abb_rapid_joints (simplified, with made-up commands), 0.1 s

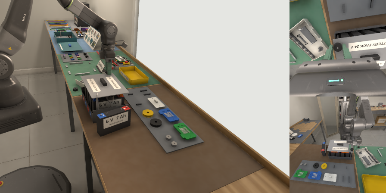R joints 5 37 88 0 55 -167, 539 -108 1001, 0 0 -100, -31 -95 0, 30. Torso joints 519. Base. Camera -27 -1010 1433, 60 64 -48, 75 -66 8
MoveAbsJ [5.1,37.0,88.0,0.1,54.9,-167.2], v10, fine, tool0;
g_MoveTo 30.1;
Set_torso [518.8];
Set_base [0.0,0.0,0.0];

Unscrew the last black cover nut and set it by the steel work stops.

MoveAbsJ [5.1,36.9,87.8,0.1,55.2,-167.1], v30, fine, tool0;
g_MoveTo 41.2;
Set_base [0.1,0.0,0.0];
